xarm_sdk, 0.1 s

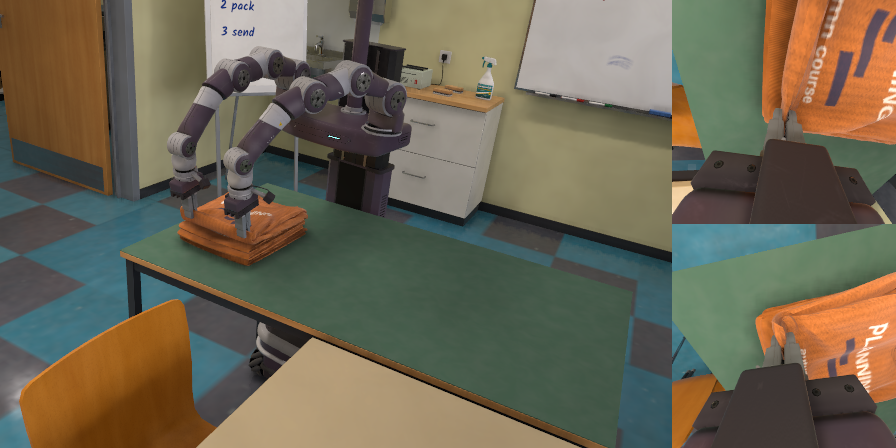R 546 -158 95, -16 -2 -99, -98 -11 16, 8. L 530 44 98, -15 -2 -99, -98 -10 15, 7. Base. Camera 1642 1071 820, -77 -49 -41, -58 81 10
right.set_servo_cartesian([545.5, -158.5, 95.0, 170.5, 0.1, -83.8])
right.set_gripper_position(70)
left.set_servo_cartesian([530.4, 44.0, 97.6, 171.3, -0.3, -84.4])
left.set_gripper_position(64)
base.move(0.0, 0.0, 0.0)

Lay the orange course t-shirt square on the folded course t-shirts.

right.set_servo_cartesian([552.3, -158.1, 85.1, 170.8, 0.1, -83.9])
right.set_gripper_position(38)
left.set_servo_cartesian([537.0, 45.3, 87.8, 171.6, -0.4, -84.5])
left.set_gripper_position(50)
